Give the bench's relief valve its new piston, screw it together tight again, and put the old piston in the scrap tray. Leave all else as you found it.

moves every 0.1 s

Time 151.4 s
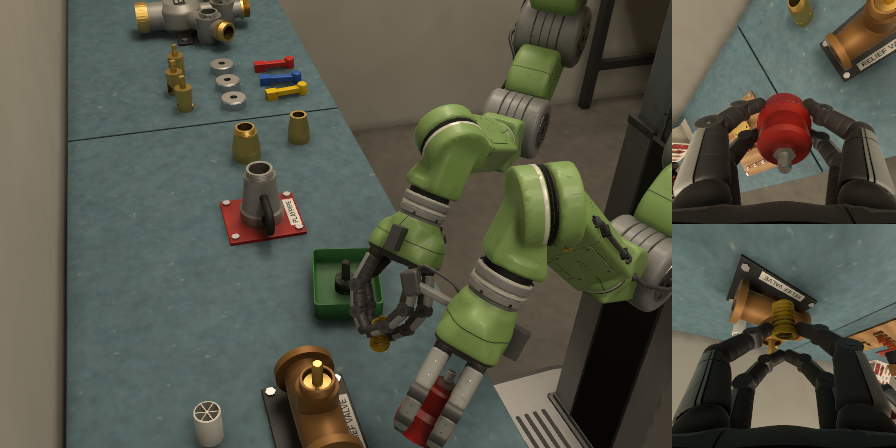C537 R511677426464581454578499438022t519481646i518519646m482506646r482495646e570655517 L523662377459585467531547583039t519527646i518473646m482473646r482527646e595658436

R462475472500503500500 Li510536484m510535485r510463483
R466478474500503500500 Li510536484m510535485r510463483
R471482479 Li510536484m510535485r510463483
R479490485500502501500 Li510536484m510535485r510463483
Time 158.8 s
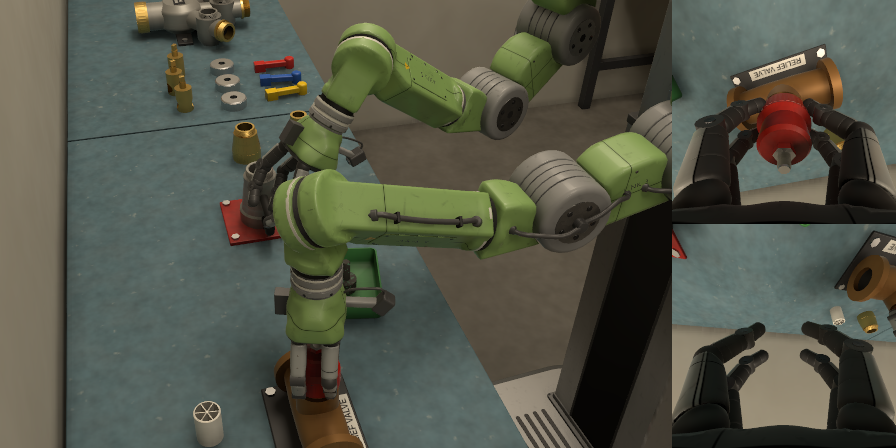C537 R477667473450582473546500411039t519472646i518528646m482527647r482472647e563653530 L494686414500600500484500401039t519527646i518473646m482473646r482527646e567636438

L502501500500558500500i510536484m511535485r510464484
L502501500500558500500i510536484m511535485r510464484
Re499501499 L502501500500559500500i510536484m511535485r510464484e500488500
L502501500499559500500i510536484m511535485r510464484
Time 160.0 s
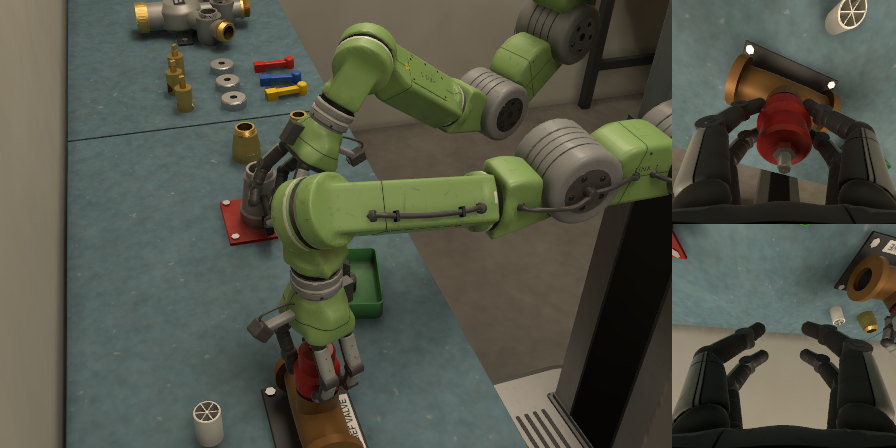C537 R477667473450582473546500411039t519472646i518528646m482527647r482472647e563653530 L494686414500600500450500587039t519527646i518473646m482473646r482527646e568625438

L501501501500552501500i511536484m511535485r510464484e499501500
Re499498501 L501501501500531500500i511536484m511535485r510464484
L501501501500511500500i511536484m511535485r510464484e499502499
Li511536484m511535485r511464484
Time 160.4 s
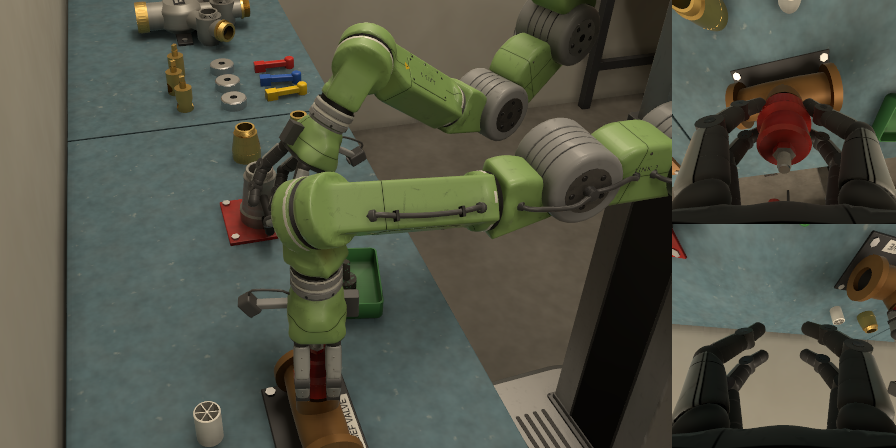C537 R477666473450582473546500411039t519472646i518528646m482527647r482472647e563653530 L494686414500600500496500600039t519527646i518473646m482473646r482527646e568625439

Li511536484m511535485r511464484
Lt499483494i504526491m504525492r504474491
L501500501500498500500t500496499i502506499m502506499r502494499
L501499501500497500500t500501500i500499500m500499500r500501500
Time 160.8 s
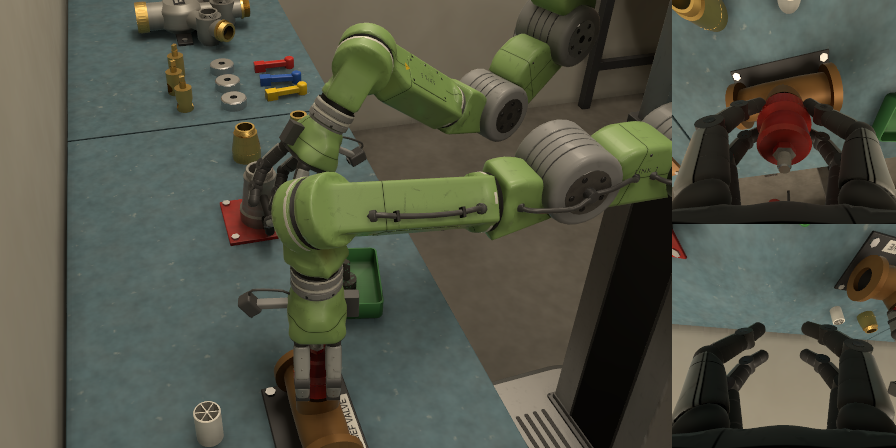C537 R477667473450582473546500411039t519472646i518528646m482527647r482472647e563654530 L494686414500600500496500600040t519528646i518472646m482472646r482528646e568626439

Lt500501500i500499500m500499500r500501500
L501499501500495500500t499502500i500499500m500499500r500501500
L501499501500486500500t499502500i500499500m500499500r500502500
L501499501500474500500t499507500i500494500m500494500r500507500
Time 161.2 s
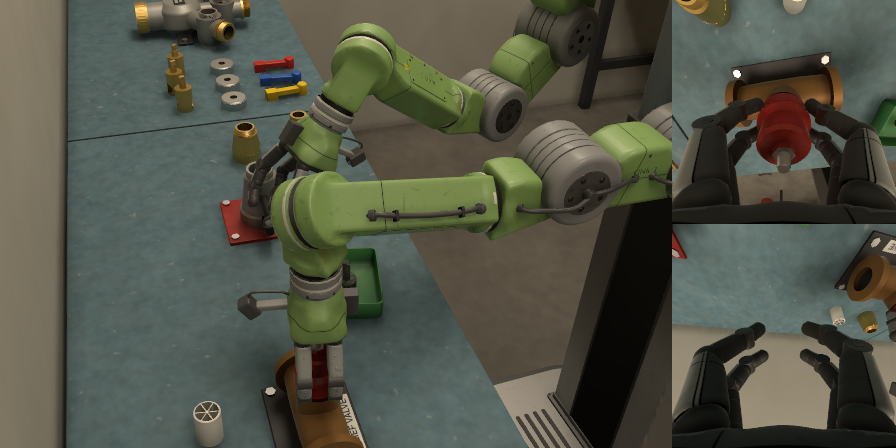C537 R477667473450582473546500411039t519472646i518528646m482527647r482472647e563654530 L494686414500600500486500599045t519530646i518469646m482469646r482530646e568626439

L501499501500459501500t500507500i500493500m500493500r500508500
L501499501500448501500t500504500r500506500
L502499500500443500500i500498500m500498500r500502500
L501499500500443500500
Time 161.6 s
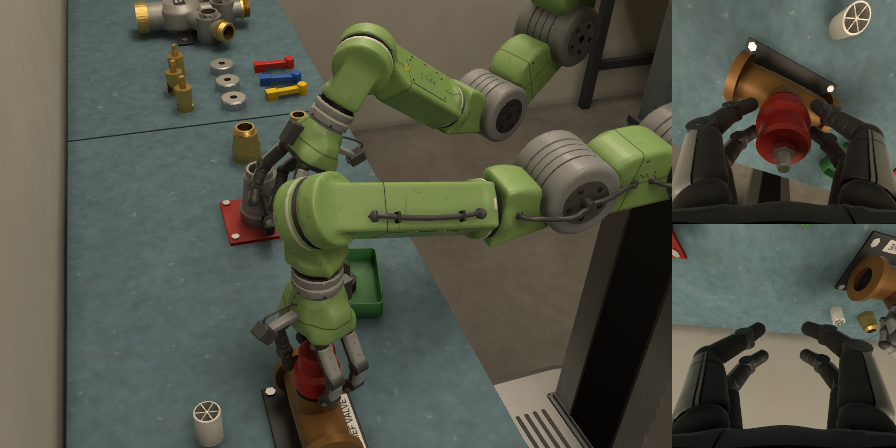C537 R477667473450582473546500411039t519472646i518528646m482527647r482472647e563654530 L495686414500600500428500569057t519536646i518463646m482463646r482537646e568630439

L501499500500443500500
L501499501500442500500
L501499501500442499500
L501500501500443499500
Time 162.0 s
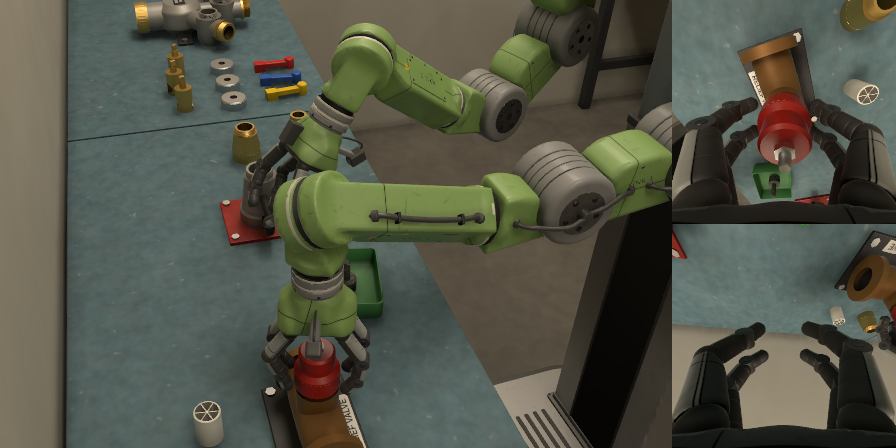C537 R477667473450582473546500411039t519472646i518528646m482527647r482472647e563654530 L495686414500600500400500495057t519536646i518463646m482463646r482537646e567633439

L501499501500443500500
L501499501500443500500
L501499500500442500500
L501499500500443500500
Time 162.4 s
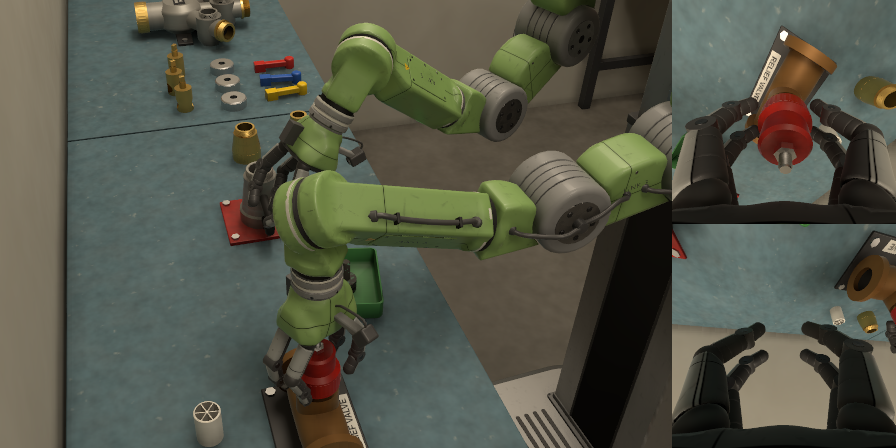C537 R477667473450582473546500411039t519472646i518528646m482527647r482472647e563654530 L495686414500600500434500424057t519536646i518463646m482463646r482537646e567637438

L501499500500443500500
L501499501500443500500
L501499501500442499500
L501499501500442499500
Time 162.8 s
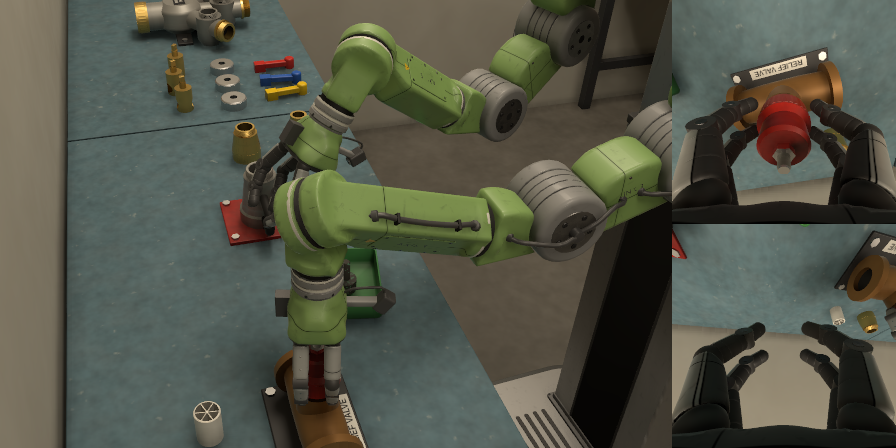C537 R477667473450582473546500411039t519472646i518528646m482527647r482472647e563654530 L495686414500600500510500400057t519536646i518463646m482463646r482537646e566640438

L500499501500443500500
L501500501500443500500
L501499500500443500500
L502499500500443500500
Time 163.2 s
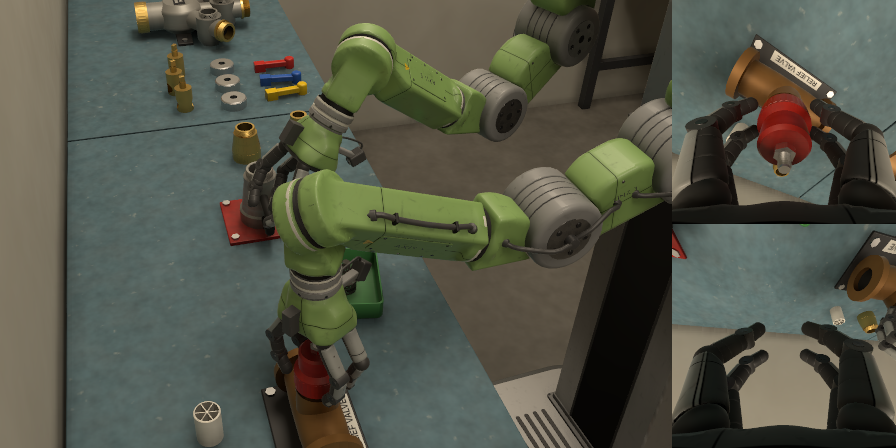C537 R477667473450582473546500411039t519472646i518528646m482527647r482472647e563654530 L494686414500600500579500439057t519536646i518463646m482463646r482537646e565642438

L501499501500443500500
L501499501500443500500
L501499501500442500500
L501499500500442500500
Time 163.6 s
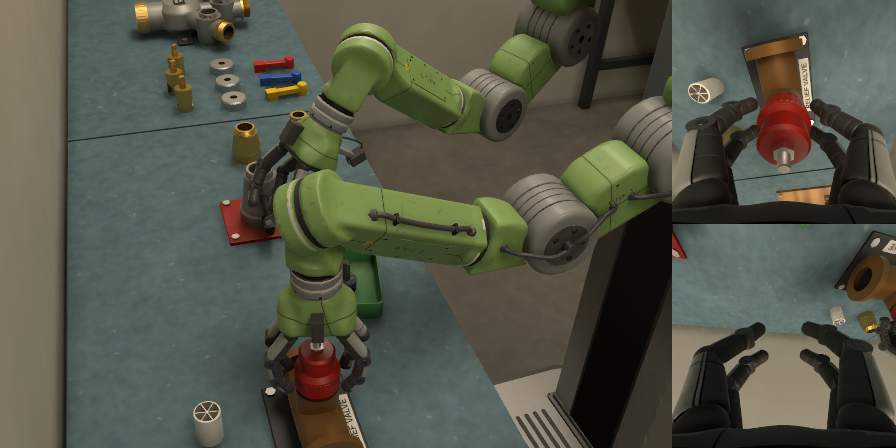C537 R477667473450582473546500411039t519472646i518528646m482527647r482472647e563654530 L494686414500600500599500515057t519536646i518463646m482463646r482537646e565644438

L501499500500443500500
L501499501500446500500t500497500i500504500m500504500r500496500
L502499501500453500500t500496500i500505500m500505500r500495500
L501499501500465500500t500496500
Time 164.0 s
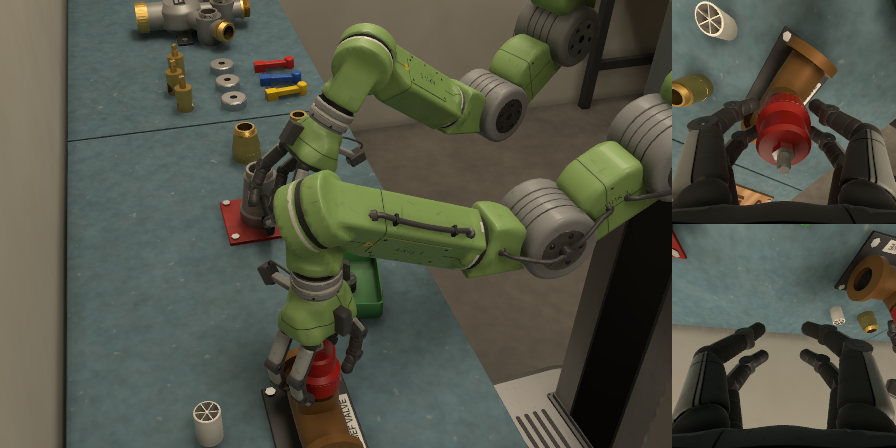C537 R477667473450582473546500411039t519472646i518528646m482527647r482472647e563654530 L494686414500600500567500574054t519535646i518465646m482465646r482535646e565646438

L501499501500481500500t500496500i500505500m500505500r500495500
Lt500496500i500504500m500504500r500495500
L501499501500499500500t500496500i500505500m500505500
Lt500501500i500499500m500499500r500499500
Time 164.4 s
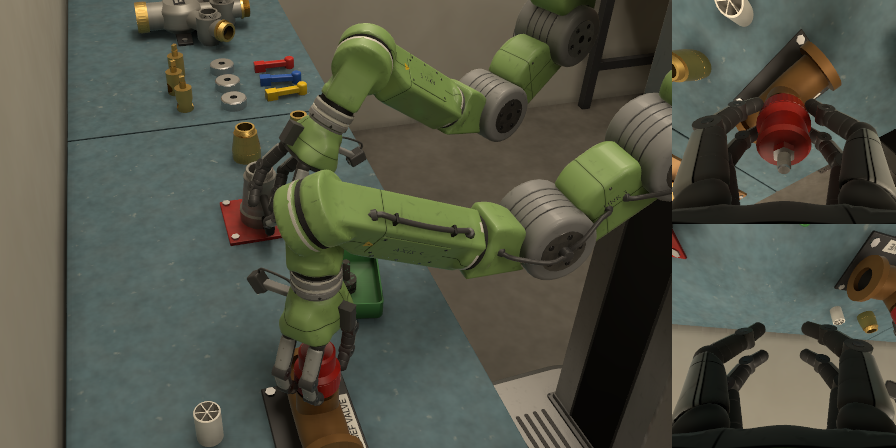C537 R477667473450582473546500411039t519472646i518528646m482527647r482472647e563654530 L494686414500600500547500588045t519530646i518469647m482469647r482530646e564646437

Lt500494499i500511498m500511498r500489498
Lt500483495i500526492m500526492r500474492
Lt500473491i500539484m500539484r500462484
Lt500474490i500538483m500538483r500462483
L501498501500507500500
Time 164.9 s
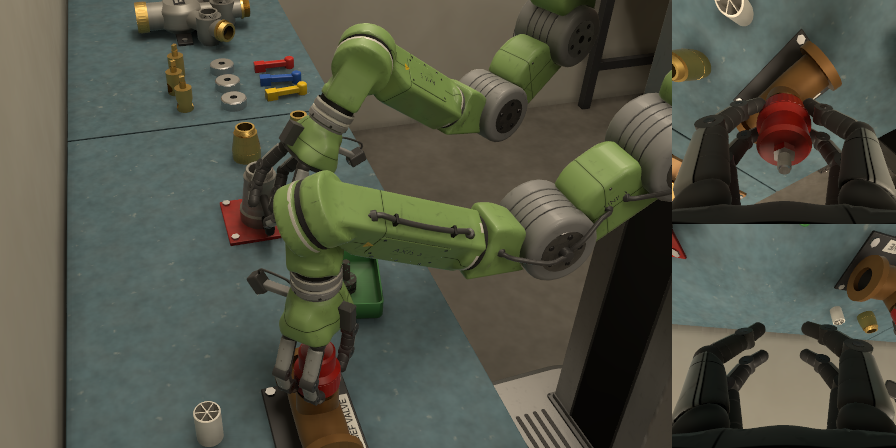C537 R477667473450582473546500411039t519472646i518528646m482527647r482472647e563654530 L494686414500600500548500588039t519527646i518472646m482472646r482528646e564646437

L501498501500528500500m500537484
L501499500500547500500t499476491i500537484
L501499500500556501500
L501498500500558501500
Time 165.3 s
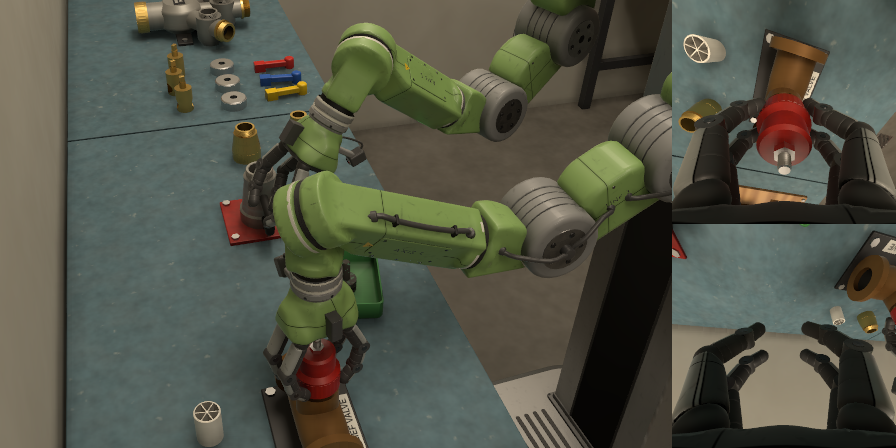C537 R477667473450582473546500411039t519472646i518528646m482527647r482472647e563654530 L494686414500600501591500541039t519527646i518472646m482472646r482528646e565645437

L501498500500558500500
L501499500500558500500
L501499500500558501500
Re499501499 L501499500500558501500e501491501
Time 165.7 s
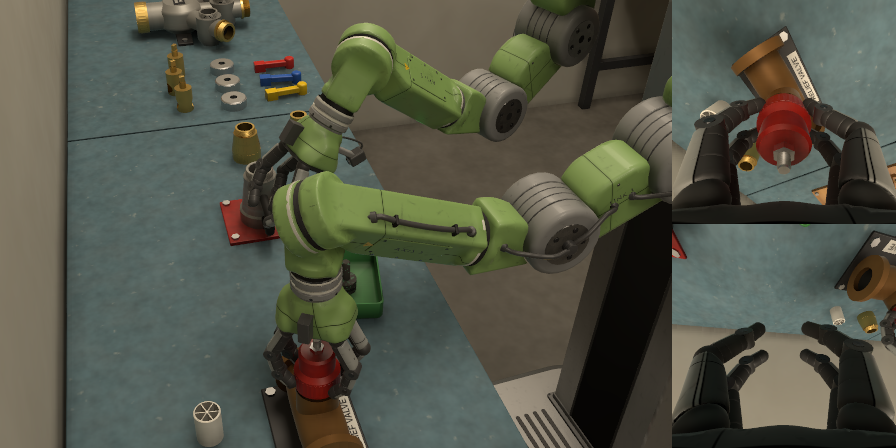C537 R477667473450582473546500411039t519472646i518528646m482527647r482472647e563654530 L494686414500600501592500462039t519527645i518472646m482472646r482528646e565644438

L501499500500559500500
L500499500500558500500
L500499500500558501500
L500498500500558501500
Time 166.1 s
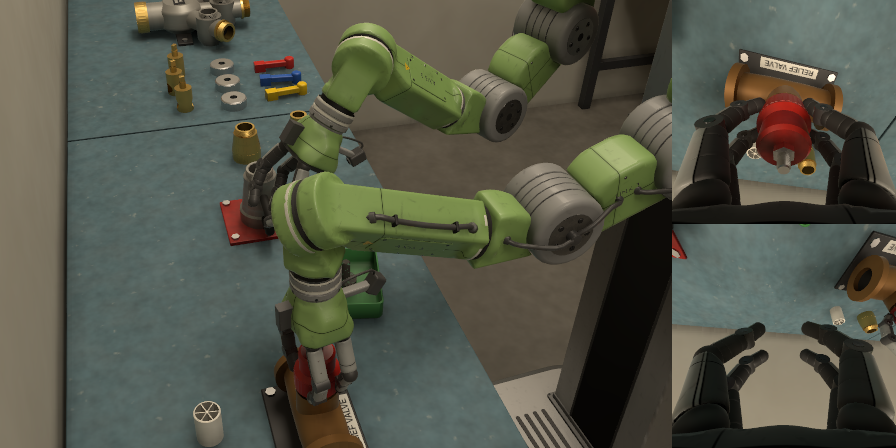C537 R477667473450582473546500411039t519472646i518528646m482527647r482472647e563654530 L494686414500600500535500406039t519527645i518472646m482472646r482528646e566640438

L500499500500558501500
L500499500500558500500
L500499501500559500500
L500499501500558500500
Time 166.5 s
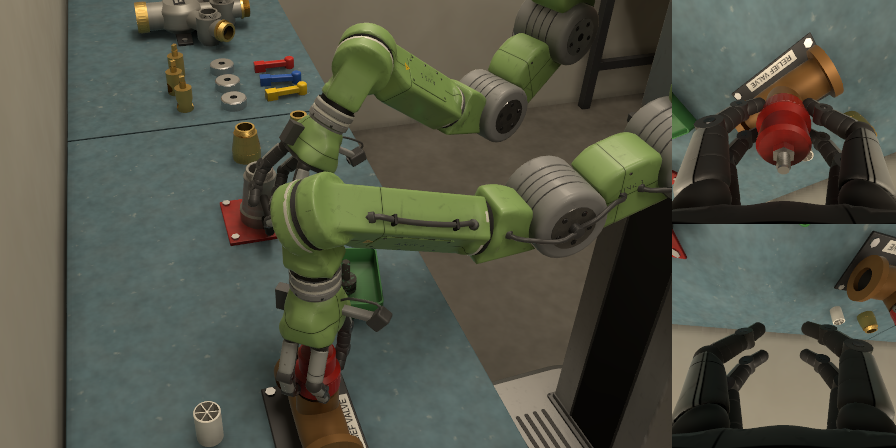C537 R477667473450582473546500411039t519472646i518528646m482527647r482472647e562654530 L494687414501600500464500407039t519527645i518472646m482472646r482528646e566638438

L501499501500558501500
L501499501500558501500
L501499501500558500500
L501499501500559500500
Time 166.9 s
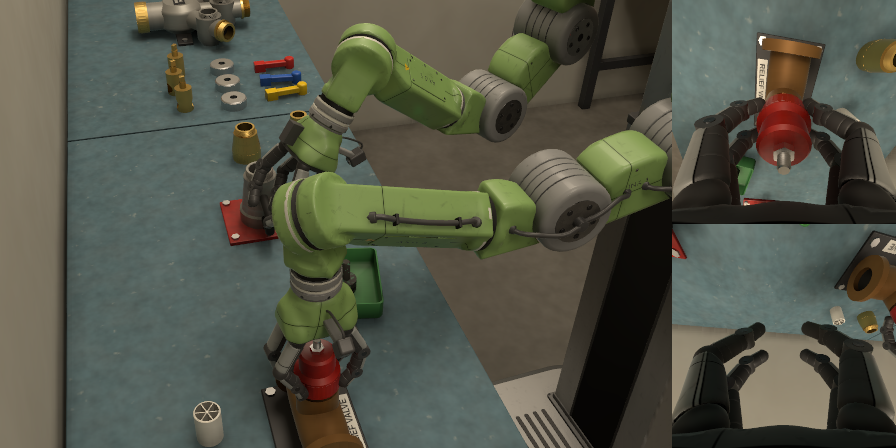C537 R477667473450582473546500411039t519472646i518528646m482527647r482472647e562654530 L494687414500600499404500472039t519527645i518472646m482472646r482528646e567636438

L501499501500559500500
L501499502500558500500
L501499502500558500500
L501499502501558500500
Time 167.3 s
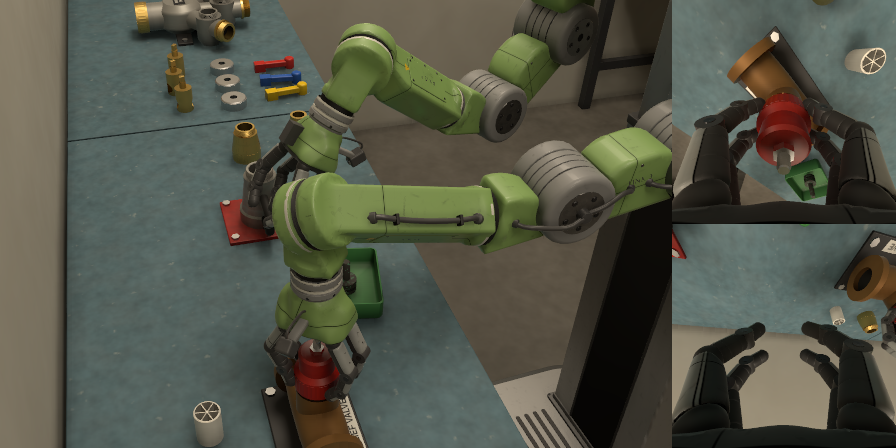C537 R477667473450582473546500411039t519472646i518528646m482527647r482472647e562654530 L494687414500600500414500552039t519527645i518472646m482472646r482528646e567633439

L501499501500558500500
L502499501500558500500
L502499501500558500500
L502499501500551500500
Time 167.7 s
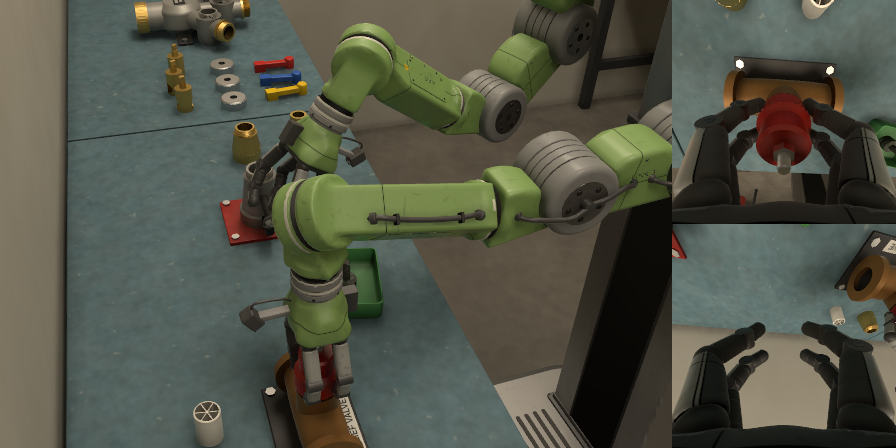C537 R477667473450582473546500411039t519472646i518528646m482527647r482472647e563654530 L494687414500600500479500598039t519527645i518472646m482472646r482528646e568629439

L502499501500530500500i501537484m501537484r501463484
L502498501500511500500i501537484m501537484r501463484
Li501537484m501537484r501463484
L502499502500500500500i501537484m501537484r501463484
Li501537484m501537484r501463484
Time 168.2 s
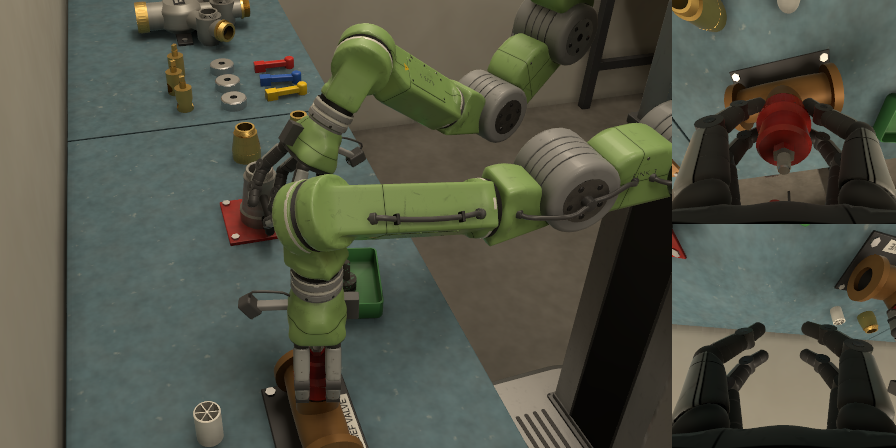C537 R477667473450582473546500411039t519472646i518528646m482527647r482472647e563654530 L494687414500600500497500600039t519527645i518472646m482472646r482528646e568628439

L502498501500499500500t499484495i501525492m501525492r501475492
L501497501500497500500t500496499i500506499m500506499r500494499
Lt500501500i500499500m500499500r500501500
L501498501500498500500t500501500i500499500m500499500r500501500
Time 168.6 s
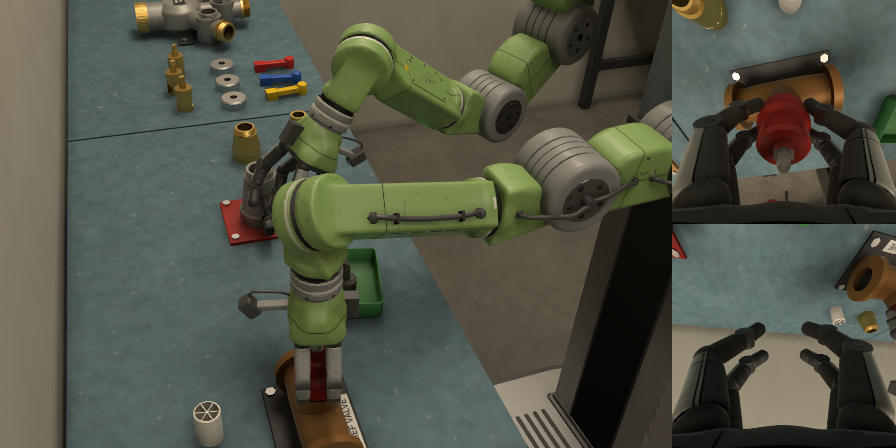C537 R477667473450582473546500411039t519472646i518528646m482527647r482472647e563654530 L494687414500600500495500600043t520529646i518470646m482469646r482530646e568628439

L501499500500495500500t500501500i500499500m500499500r500501500
L501499500500486500500t500502500i500499500m500499500r500502500
L501499501500474500500t500506500i500494500m500495500r500506500
Re499501499 L501500501500459500500t499507500i500494500r500507500e499500500
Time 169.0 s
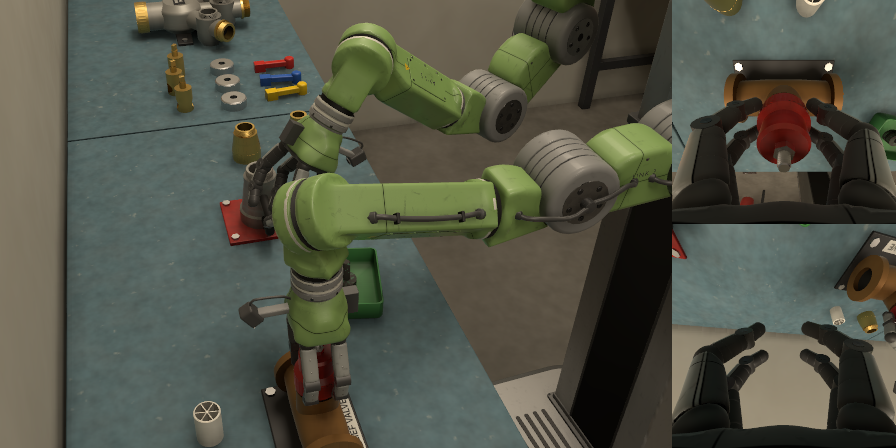C537 R477667473450582473546500411039t519472646i518528646m482527647r482472647e563654530 L494686414500600500469500595051t520533646i518466647m482466647r482533646e568629439

L501500501500448500500t499504500r500505500
L501500500500443500500i500498500r500502500
L501499500500443500500t500500501
L501499501500443500500
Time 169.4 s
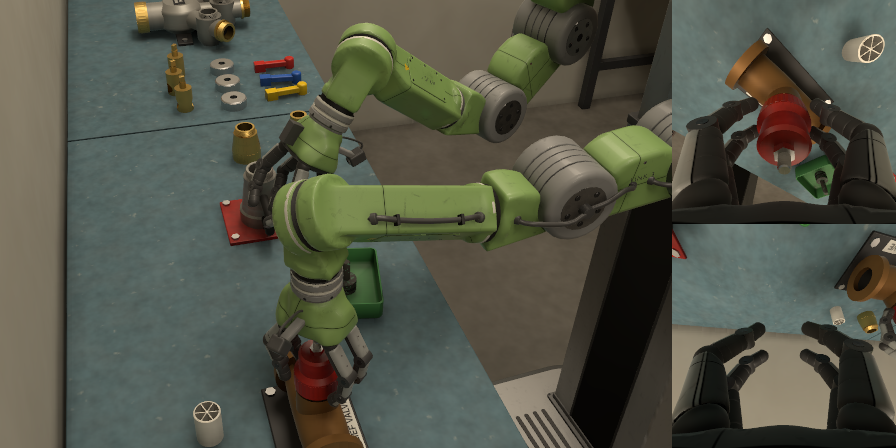C537 R477667473450582473546500411039t519472646i518528646m482527647r482472647e562654530 L494687414500600500411500545057t519536646i518464646m482464646r482536646e568631439

L501499501500443500500
L501499501500442500500
L501499501500442500500
L501499501500442499500
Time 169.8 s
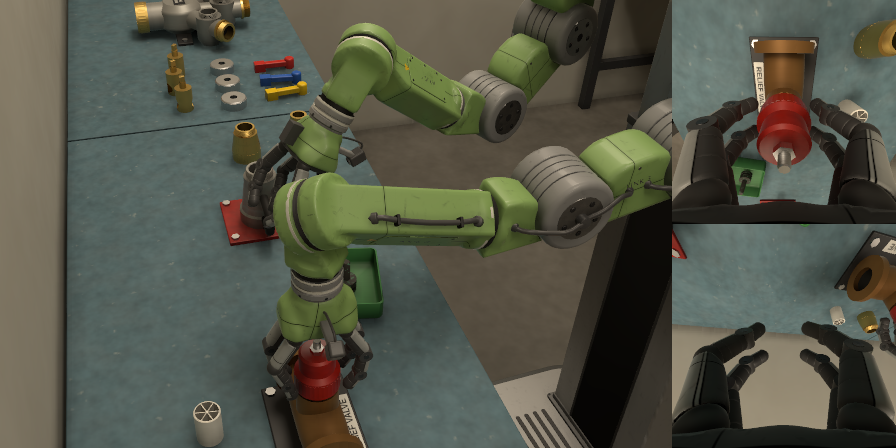C537 R477667473450582473546500411039t519472646i518528646m482527647r482472647e562654530 L494687414500600500406500465057t519536647i518464646m482464646r482536646e567634439

L501499501500443499500
L501499500500443500500
L501499500500443500500
L502499500500443500500
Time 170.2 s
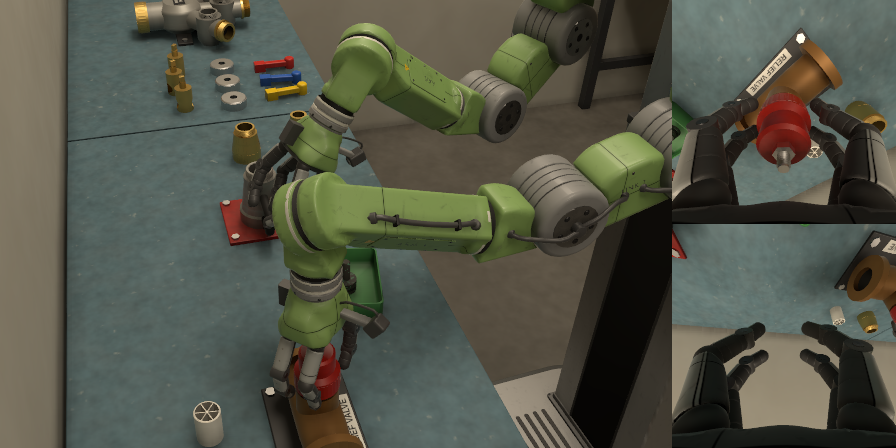C537 R477667473450582473546500411039t519472646i518528646m482527647r482472647e562654530 L494687414500600500460500408057t519536647i518464646m482464646r482536646e567637438

L502500501500443500500
L501500501500443500500
L500499501500443500500
L501499501500442500500
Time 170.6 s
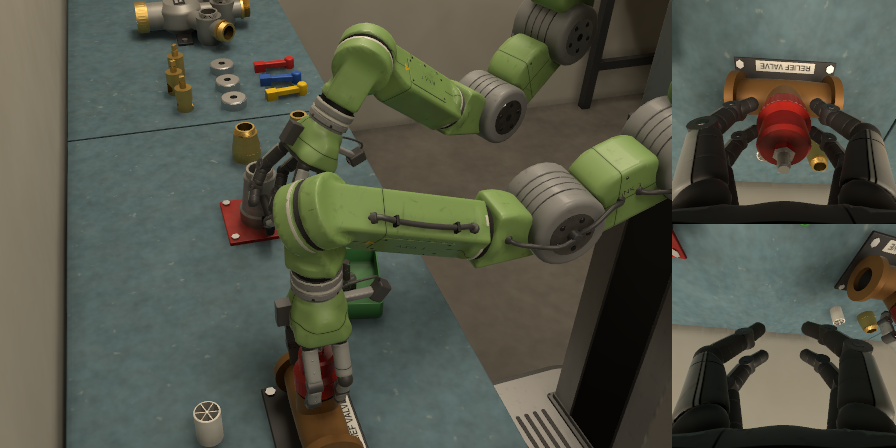C537 R477667473450582473546500411039t519472646i518528646m482527647r482472647e562654530 L494687414500600500539500408057t519536647i518464646m482464646r482536646e566640438

L501499501500442500500
L501499500500442500500
L501499501500443500500
L501499500500443500500
